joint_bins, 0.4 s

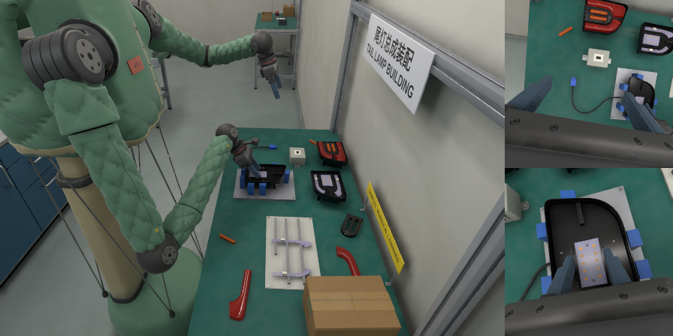R joints 16 17 -65 121 -11 -97 -115, 516 85 872, 58 -1 -82, -1 -100 0, 46. L joints 23 61 -25 136 56 -95 -135, 595 337 1123, 36 -4 -93, -10 -99 0, 110. Torso joints 854. Base. Camera 537 -925 1616, -3 81 -58, 100 4 0

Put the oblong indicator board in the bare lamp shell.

131 127 130 134 131 120 126 106 128 128 128 128 128 128 128 255 128 128 128 128
